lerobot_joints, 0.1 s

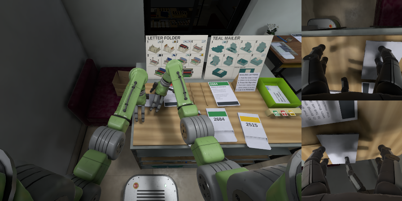R joints -9 14 53 33 68 -127 -120, 568 -20 71, -10 37 -92, -99 0 11, 126, tips 18 -74 146, 18 74 147, -18 74 147, -18 -74 147. L joints -17 1 65 36 54 -137 -113, 512 59 53, -10 0 -99, 99 -5 -10, 126, tips 18 74 146, 18 -74 146, -18 -74 147, -18 73 147. Torso joints 745. Base. Head 0 55. Camera 106 0 730, 57 0 -82, 0 -100 0
{"right_j1.pos": -9.4, "right_j2.pos": 14.1, "right_j3.pos": 52.9, "right_j4.pos": 33.3, "right_j5.pos": 68.1, "right_j6.pos": -126.8, "right_j7.pos": -119.8, "right_grip.pos": 100, "right_thumb_x.pos": 18.0, "right_thumb_y.pos": -73.9, "right_thumb_z.pos": 146.3, "right_index_x.pos": 18.4, "right_index_y.pos": 73.9, "right_index_z.pos": 146.6, "right_middle_x.pos": -18.4, "right_middle_y.pos": 73.7, "right_middle_z.pos": 146.6, "right_ring_x.pos": -18.4, "right_ring_y.pos": -74.1, "right_ring_z.pos": 146.5, "left_j1.pos": -17.0, "left_j2.pos": 0.6, "left_j3.pos": 65.3, "left_j4.pos": 36.0, "left_j5.pos": 53.5, "left_j6.pos": -137.2, "left_j7.pos": -113.3, "left_grip.pos": 100, "left_thumb_x.pos": 18.0, "left_thumb_y.pos": 74.1, "left_thumb_z.pos": 146.3, "left_index_x.pos": 18.4, "left_index_y.pos": -73.7, "left_index_z.pos": 146.4, "left_middle_x.pos": -18.4, "left_middle_y.pos": -74.0, "left_middle_z.pos": 146.5, "left_ring_x.pos": -18.4, "left_ring_y.pos": 73.5, "left_ring_z.pos": 146.7, "t1.pos": 744.6, "forward.pos": 0.0, "left.pos": 0.0, "turn_left.pos": 0.0, "pan.pos": 0.0, "tilt.pos": 55.0}

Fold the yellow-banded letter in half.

{"right_j1.pos": -10.5, "right_j2.pos": 15.6, "right_j3.pos": 50.1, "right_j4.pos": 33.2, "right_j5.pos": 66.5, "right_j6.pos": -124.4, "right_j7.pos": -121.3, "right_grip.pos": 100, "right_thumb_x.pos": 18.2, "right_thumb_y.pos": -73.9, "right_thumb_z.pos": 146.3, "right_index_x.pos": 18.4, "right_index_y.pos": 74.3, "right_index_z.pos": 146.4, "right_middle_x.pos": -18.4, "right_middle_y.pos": 74.0, "right_middle_z.pos": 146.4, "right_ring_x.pos": -18.4, "right_ring_y.pos": -74.3, "right_ring_z.pos": 146.4, "left_j1.pos": -16.8, "left_j2.pos": 0.3, "left_j3.pos": 66.5, "left_j4.pos": 35.6, "left_j5.pos": 54.3, "left_j6.pos": -138.2, "left_j7.pos": -112.8, "left_grip.pos": 100, "left_thumb_x.pos": 18.0, "left_thumb_y.pos": 74.1, "left_thumb_z.pos": 146.3, "left_index_x.pos": 18.4, "left_index_y.pos": -73.7, "left_index_z.pos": 146.4, "left_middle_x.pos": -18.4, "left_middle_y.pos": -73.2, "left_middle_z.pos": 146.6, "left_ring_x.pos": -18.4, "left_ring_y.pos": 73.8, "left_ring_z.pos": 146.4, "t1.pos": 744.6, "forward.pos": -0.1, "left.pos": -0.1, "turn_left.pos": 0.0, "pan.pos": 0.0, "tilt.pos": 55.0}
